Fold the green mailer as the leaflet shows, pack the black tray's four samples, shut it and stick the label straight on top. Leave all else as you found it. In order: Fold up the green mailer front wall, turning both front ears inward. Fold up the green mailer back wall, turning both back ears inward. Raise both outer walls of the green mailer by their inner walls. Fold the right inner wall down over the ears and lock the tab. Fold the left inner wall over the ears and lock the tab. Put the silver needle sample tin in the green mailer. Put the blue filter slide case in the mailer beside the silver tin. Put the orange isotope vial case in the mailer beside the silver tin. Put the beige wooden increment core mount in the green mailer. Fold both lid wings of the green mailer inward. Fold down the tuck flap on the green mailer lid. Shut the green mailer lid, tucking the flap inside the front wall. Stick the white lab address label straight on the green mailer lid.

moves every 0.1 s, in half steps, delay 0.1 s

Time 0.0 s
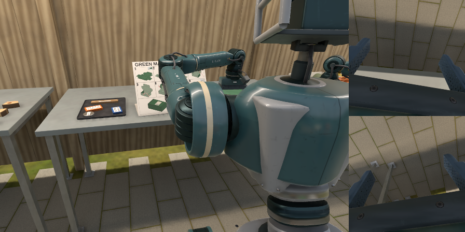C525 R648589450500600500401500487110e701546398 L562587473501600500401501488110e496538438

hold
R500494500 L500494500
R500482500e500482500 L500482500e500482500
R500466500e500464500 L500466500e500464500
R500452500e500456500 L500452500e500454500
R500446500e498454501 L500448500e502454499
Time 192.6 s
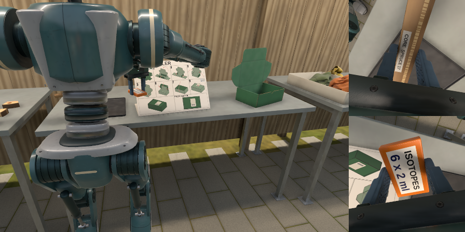C525 R454582494500600500425500434054e529537492 L374582494500600500439500580029e308521459

B498491502
B498490502
B498488502
B498487503
B497486503
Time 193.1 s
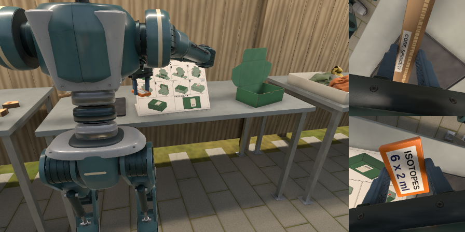C525 R459582494500600500425500433054e534537493 L380582493500600500439500579029e313521458

B497484503
B497483503
B497482504
B496481504
B496480504
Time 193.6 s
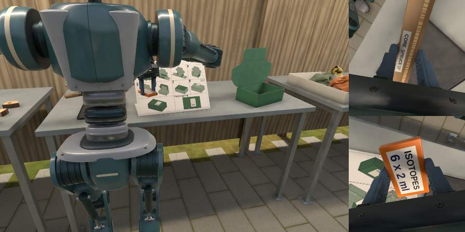C525 R468582494500600500426500432054e543537494 L388582492500600500438500578029e322521456

B496478505
B496477505
B496476505
B496475505
B495474505
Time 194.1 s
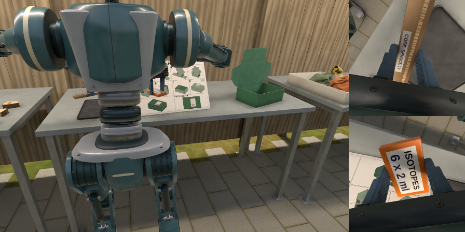C525 R479582495500600500428500431054e554537496 L400582491500600500436500577029e335521454

B495474506
B495472506
B495471506
B495470506
B494469506
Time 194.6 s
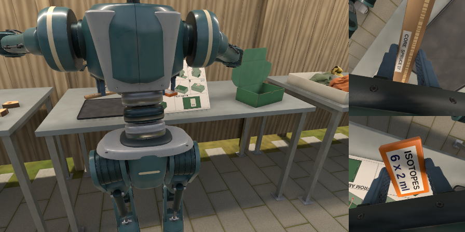C525 R493582496500600500429500429054e568537499 L414582490500600500434500576029e350521451

B494469507
B494468507
B494467507
B494465507
B494465507
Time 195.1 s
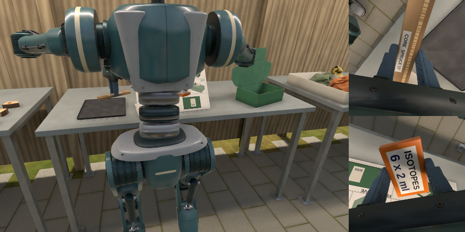C525 R510582497500600500431500428054e584537502 L430582489500600500433500574029e367521449

B494465507
B494464508
B493463508
B493463508
B493463507
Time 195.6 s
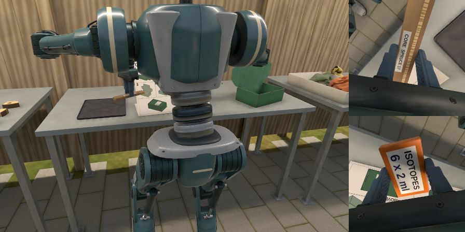C525 R528582499500600500433500426054e602537506 L448582489500600500430500572029e386521447

B493462508
B493461508
B493461508
B493461508
B493460509
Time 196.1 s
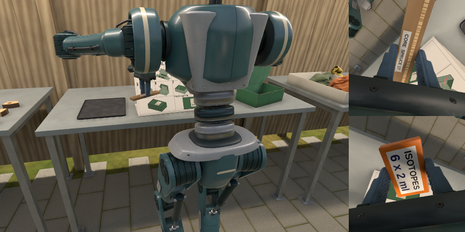C525 R546582502500600500436500424054e621537511 L468582489500600500428500570029e407521445

B493460509
B493460508
B493460508
B493459508
B493459508
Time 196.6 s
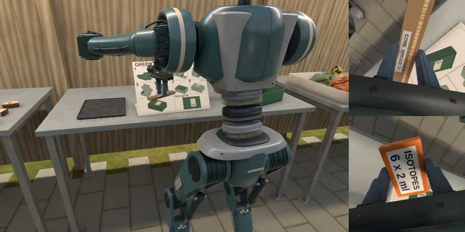C525 R566582506500600500438500421054e640537517 L488582490500600500426500567029e429521444

B493459509
B492459509
B492460508
B493459508
B493459509
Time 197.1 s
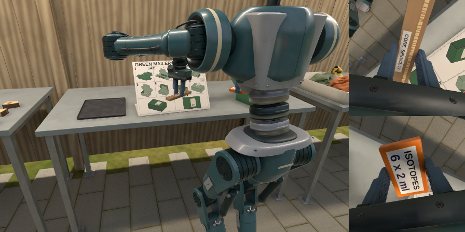C525 R586582510500600500441500419054e660537524 L508582492500600500424500565029e451521444

B493459509
B493460508
B493461508
B493460508
B493461508
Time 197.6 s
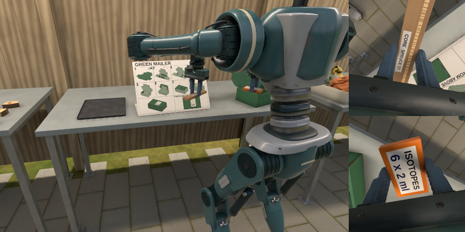C525 R605582514500600500443500418054e679537531 L528582494500600500422500562029e472521444

B493461508
B493462508
B493462508
B493462508
B494463508
